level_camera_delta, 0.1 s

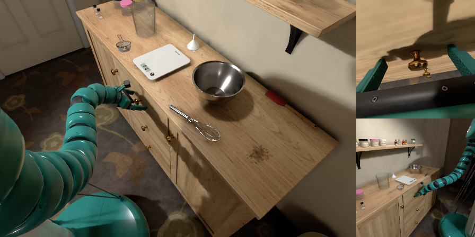R -183 793 694, 58 69 44, 60 2 -80, 110. Camera 882, 1 80 59, 100 -1 0

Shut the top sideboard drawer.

R509499506501500499500
